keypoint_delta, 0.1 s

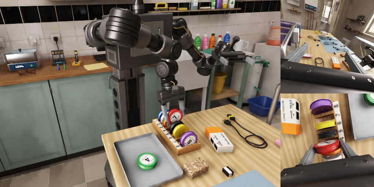R 134 421 700, 16 96 -22, -93 7 -35, 69. L 458 238 862, -5 7 -100, -100 -2 5, 110. Base. Camera 509, -1 40 91, 100 3 0

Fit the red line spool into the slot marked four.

R500517501492500496510499502 L500500500 B500500500
